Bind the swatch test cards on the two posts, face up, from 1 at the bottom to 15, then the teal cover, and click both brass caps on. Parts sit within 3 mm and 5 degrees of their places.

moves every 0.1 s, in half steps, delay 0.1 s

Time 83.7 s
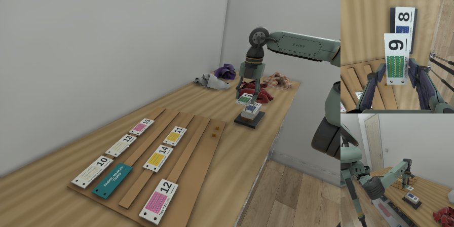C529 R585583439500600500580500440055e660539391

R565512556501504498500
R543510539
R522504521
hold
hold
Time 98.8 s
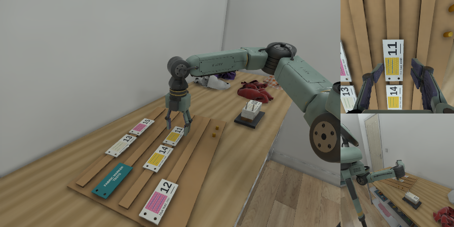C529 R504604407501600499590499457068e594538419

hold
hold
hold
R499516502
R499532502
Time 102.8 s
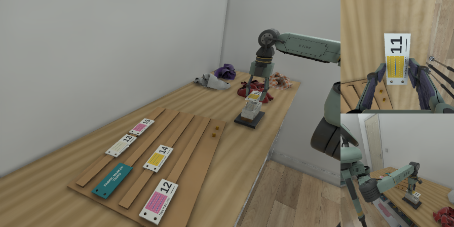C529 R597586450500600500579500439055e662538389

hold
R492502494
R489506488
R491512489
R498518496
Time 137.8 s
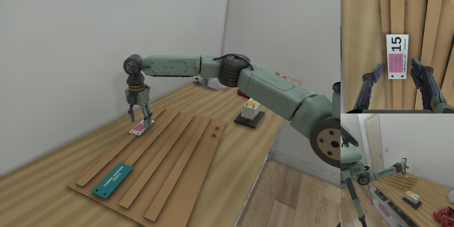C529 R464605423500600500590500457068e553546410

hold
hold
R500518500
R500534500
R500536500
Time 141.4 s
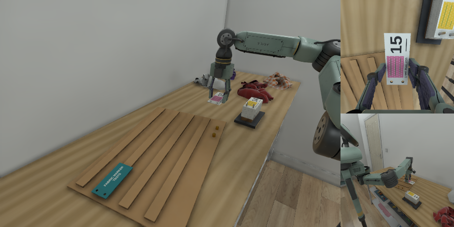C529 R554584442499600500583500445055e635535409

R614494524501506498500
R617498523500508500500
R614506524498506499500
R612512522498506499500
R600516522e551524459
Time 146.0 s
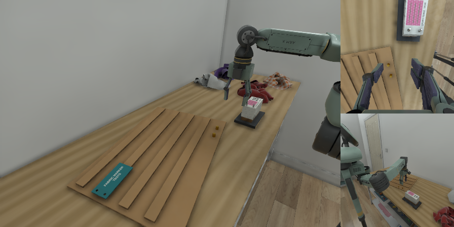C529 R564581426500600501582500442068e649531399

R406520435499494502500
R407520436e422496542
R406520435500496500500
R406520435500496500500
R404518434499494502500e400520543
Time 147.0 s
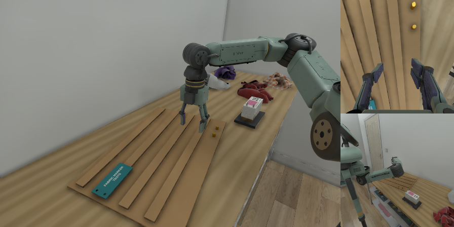C529 R513592391501600500586499449068e596531417

R407520436499496502500
R404520434499494502500
R406520435
R404518434500496503500
R406518435502496501500
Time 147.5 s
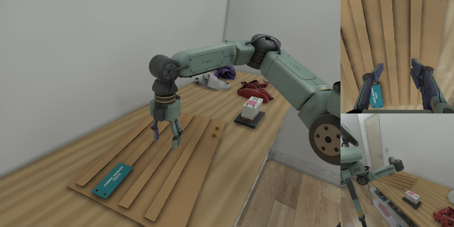C529 R489597374501600500588499452068e567532413

R407520436502496501500e395522460
R407520436500496503500e401522455
R407520436499496502500e404526449
R409518438499496502500
R411520437500496503500
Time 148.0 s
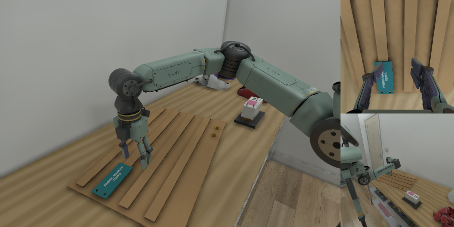C529 R465602358501600500590499455068e541537400

R430516453500496503500
R452510470
R475504486
hold
hold
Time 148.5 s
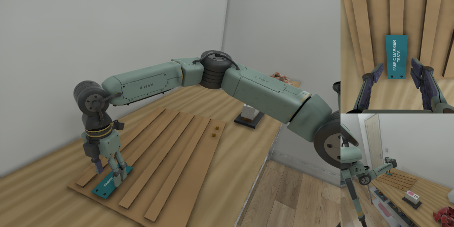C529 R452605348500600500590500457068e531540392

hold
R500518500
R500534500
R500534500
R500518500500498500481
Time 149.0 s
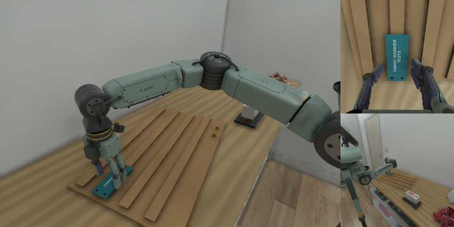C529 R452609349500600500590500457068e531541392

R500508500
R500504500
hold
R500502500
hold
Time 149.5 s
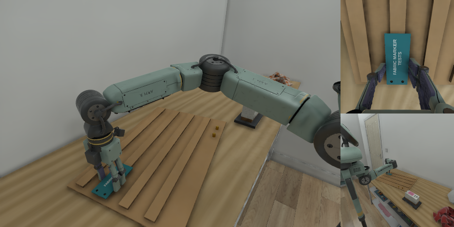C529 R452611349500600500591500458056e531543392

R500502500500500500491
R500498500
R503476503
R509454508
R536446526500502500500
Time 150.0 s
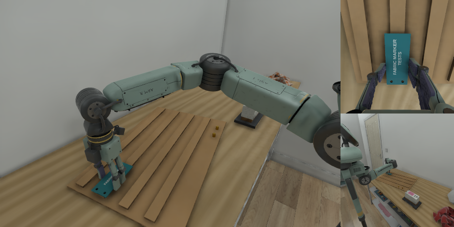C529 R452608349500600500591500458055e531542392

R564454545500504500500
R584466559500504500500
R590476564498504499500
R594482565500504497500
R592482565500504497500e596490551
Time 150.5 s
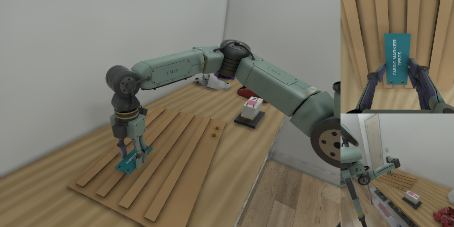C529 R470599361499600500589501455055e548534404

R592482565500504497500
R593484566498504499500
R593484564500504500500
R594482565501504498500
R594482565500504497500
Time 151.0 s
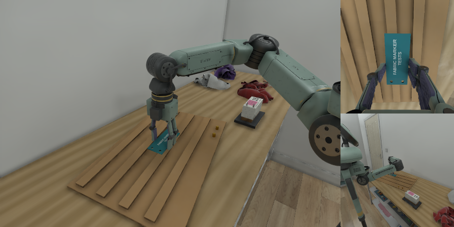C529 R496594379499600500588501452055e580530416

R593482566500504497500
R593482566498504499500e611504505
R593482566500504500500e611508500
R592484565501504498500e609508493
R594482565501504498500e605506485
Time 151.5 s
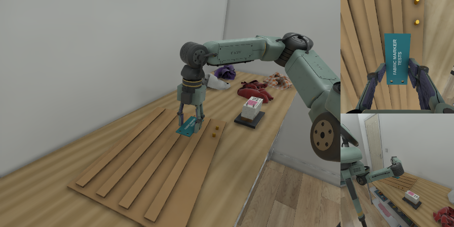C529 R520589396499600500586501449055e609531416

R593482564500504497500e601510481
R590482564498504499500
R590484564498506499500
R592484565
R593484566501504498500
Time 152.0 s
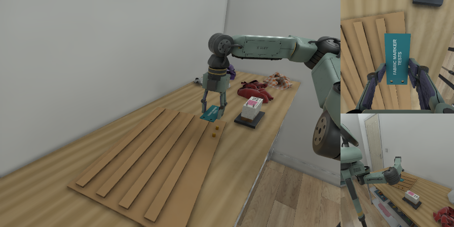C529 R541585411499600499584500446055e629533411

R593486566501504498500
R594490565501506498500
R592494565e562522464
R592496565501504498500e555524466
R592500565501504498500e551502459
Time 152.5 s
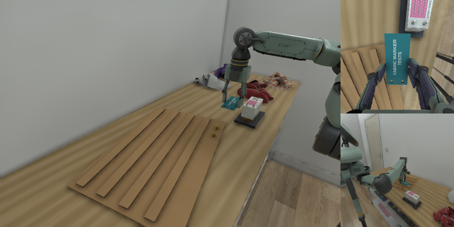C529 R565582428499600500582500443055e649537401

R594504565501504498500e545482454
R593508564501504498500e538488459
R590512564500504500500e532506469
R584514561500504500500e525518480
R568510547501504498500
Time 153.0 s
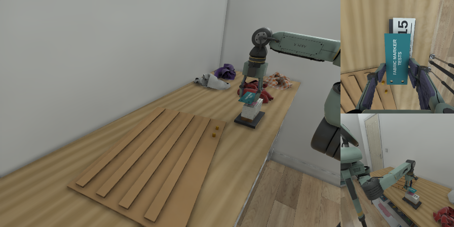C529 R591584446499600499580500440055e661538391

R546508532
R523504517
hold
R500500500500500500500
hold
R498500499
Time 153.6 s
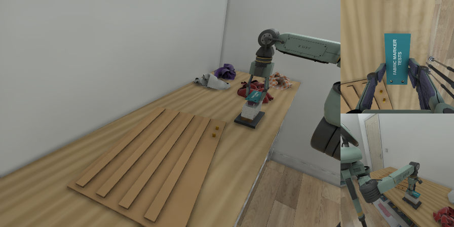C529 R597585450500600500579500439055e662539389

R494502492
R489506485
R492512488
R497518497
R499524502
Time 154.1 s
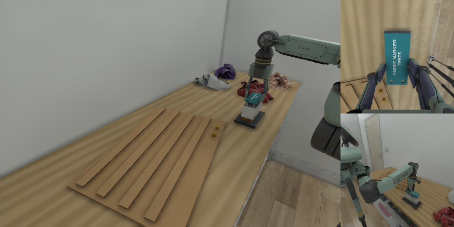C529 R596588448500600500579500439055e663540389

R500524500
R498518499
R500512500500500500513
hold
hold
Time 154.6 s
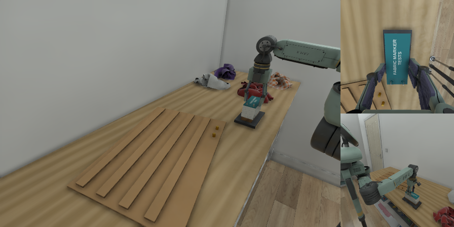C529 R596592448500600500579500439063e663542389

hold
hold
hold
R500474500
R493448496500500500460
R469432484
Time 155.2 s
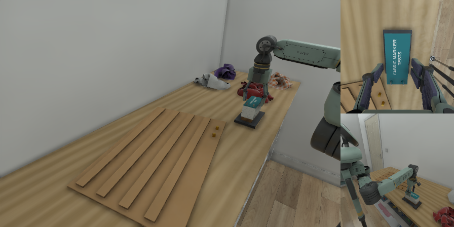C529 R596590448500600500579500439068e663542389

R442440469
R420472455
R411506450
R410538452
R413556454e465516538
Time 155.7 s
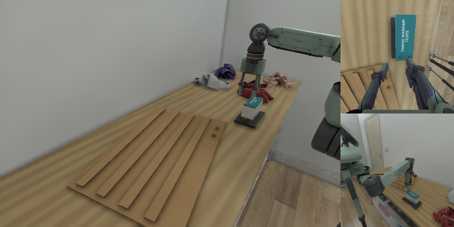C529 R578581439500600500579500439035e655534395

R420566455e468524538
R420570455e459524541
R421570457
R426568460
R441554468
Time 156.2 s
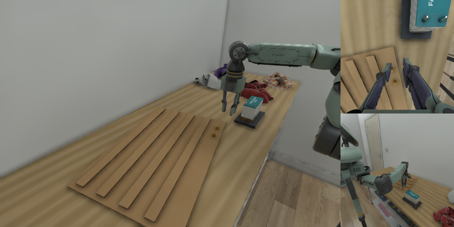C529 R560596429500600500579500439028e646538404

R459538478
R479518487
hold
hold
hold
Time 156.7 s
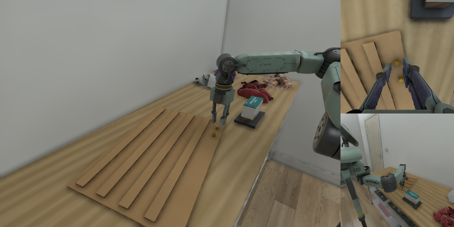C529 R550605424500600500579500439028e639541409

R499512504
R499526504
R499534504
R500530500500500500472
R500520500
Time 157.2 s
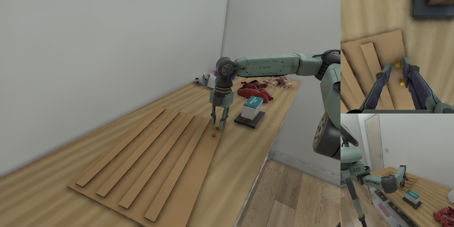C529 R550609424500600500579500439028e639543409

hold
R500502500
R500500500
hold
hold
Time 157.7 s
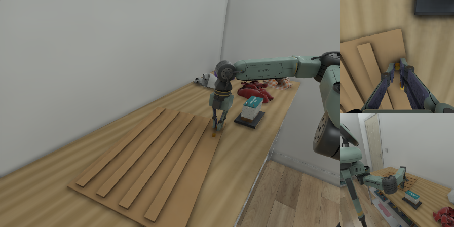C529 R550612424500600500579500439012e639544409

R502478501
R506452502
R525430511
R550426519e536476470
R569432527
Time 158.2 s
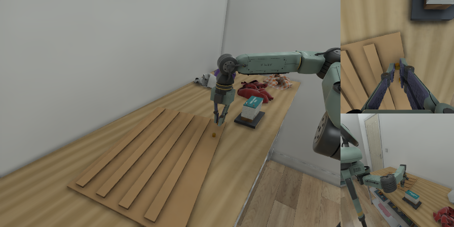C529 R552603425500600500579500439012e641540407

R581438532
R585444536
R588446536
R588446536
R585452536
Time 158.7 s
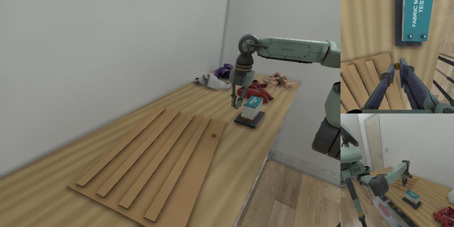C529 R572587433499600500579500439012e654536396

R588470536
R586494534
R569512527
R547518519e520522486
R523512510
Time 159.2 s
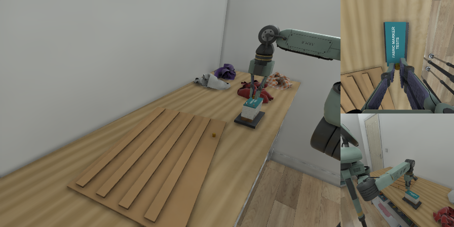C529 R593582442499600499579500439012e663536387

hold
hold
hold
R488502487
R478502473
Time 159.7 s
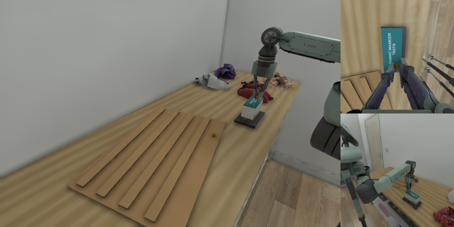C529 R596583443500600500579500439012e665538386

R478504473
R484508481
R492514491
R495518496
R500520500
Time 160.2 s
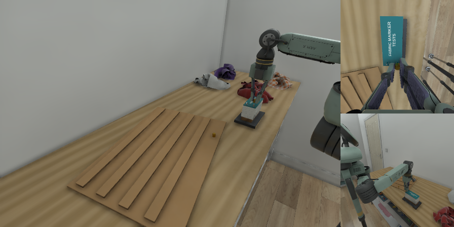C529 R592585438500600500579500439012e665539386

R500520500
R500522500
R500522500
R500524500
R500530500
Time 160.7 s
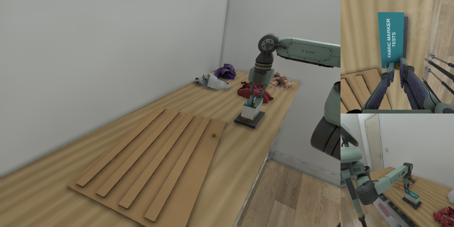C529 R592589438500600500579500439012e665540386

R500528500
hold
hold
R500510500
R500504500
R500498500
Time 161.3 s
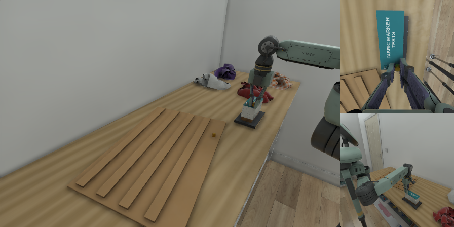C529 R592591438500600500579500439012e666541386

R500496500
hold
hold
R500498500500500500510
R500500500500500500507
hold
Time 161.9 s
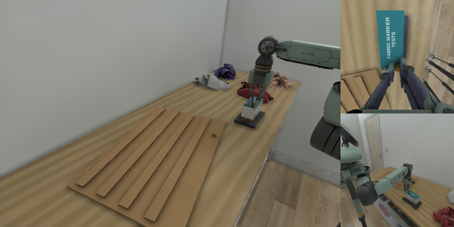C529 R592591438500600500579501439013e666541386

hold
hold
hold
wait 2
R500474500
R493450496500500500510
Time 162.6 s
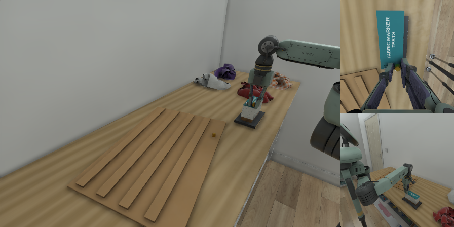C529 R592589438500600500579500439019e665540386

R466440481
R436456464
R414486453
R404514447
R403534444e453498546
